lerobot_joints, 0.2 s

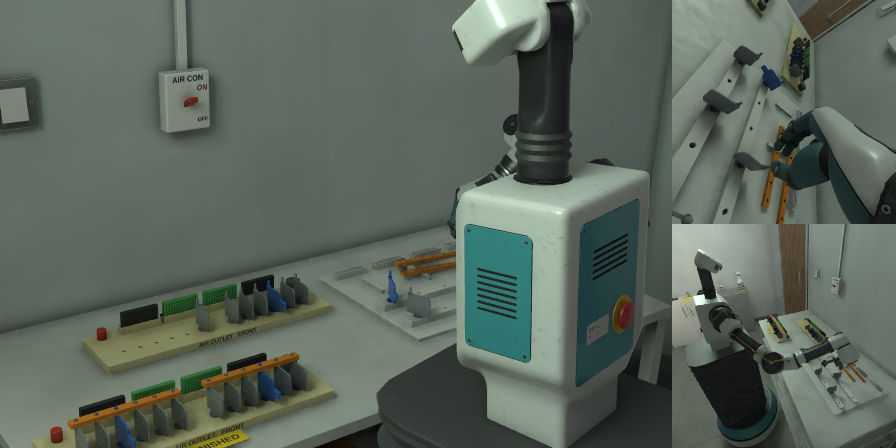R joints 37 59 66 89 -90 -86, 492 -551 108, 26 -6 -96, 41 91 5, 12, tips 15 33 124, 23 61 126, 6 61 125, -10 40 66, -21 38 59. Torso joints 278. Base. Camera -550 993 822, 63 -69 -35, -73 -68 2
{"j1.pos": 37.3, "j2.pos": 58.6, "j3.pos": 66.3, "j4.pos": 88.6, "j5.pos": -89.8, "j6.pos": -85.6, "grip.pos": 13, "thumb_x.pos": 15.0, "thumb_y.pos": 33.3, "thumb_z.pos": 124.2, "index_x.pos": 23.4, "index_y.pos": 60.6, "index_z.pos": 125.7, "middle_x.pos": 6.5, "middle_y.pos": 60.7, "middle_z.pos": 125.4, "ring_x.pos": -9.7, "ring_y.pos": 40.3, "ring_z.pos": 65.9, "little_x.pos": -21.5, "little_y.pos": 38.5, "little_z.pos": 59.2, "t1.pos": 278.5, "forward.pos": 0.0, "left.pos": 0.0, "turn_left.pos": 0.0}

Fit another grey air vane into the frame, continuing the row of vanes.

{"j1.pos": 37.9, "j2.pos": 58.4, "j3.pos": 64.9, "j4.pos": 88.4, "j5.pos": -90.1, "j6.pos": -86.5, "grip.pos": 13, "thumb_x.pos": 15.1, "thumb_y.pos": 32.8, "thumb_z.pos": 124.4, "index_x.pos": 23.3, "index_y.pos": 60.4, "index_z.pos": 125.7, "middle_x.pos": 6.2, "middle_y.pos": 60.9, "middle_z.pos": 125.3, "ring_x.pos": -9.8, "ring_y.pos": 40.4, "ring_z.pos": 65.5, "little_x.pos": -21.0, "little_y.pos": 38.4, "little_z.pos": 59.2, "t1.pos": 278.5, "forward.pos": 7.6, "left.pos": 24.1, "turn_left.pos": -2.3}
